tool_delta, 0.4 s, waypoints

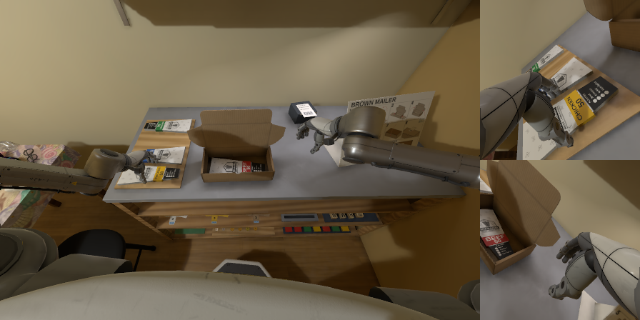R 261 486 449, -3 100 8, -38 -8 92, 60, tips 12 13 134, 25 89 135, 6 89 136, -12 89 131. L -399 627 414, 0 100 -1, -5 -1 -100, 91, tips 10 3 134, 25 -104 135, 7 -104 135, -12 -105 131. Base. Head 5 53. Camera 1491, 0 80 60, 100 0 0

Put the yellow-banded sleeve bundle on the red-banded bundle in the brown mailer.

R499499500500500500499t500500500i500500500r500500500 L500500518500500500501t500500500i500501500m500500500r500500500 B500500500 E501500
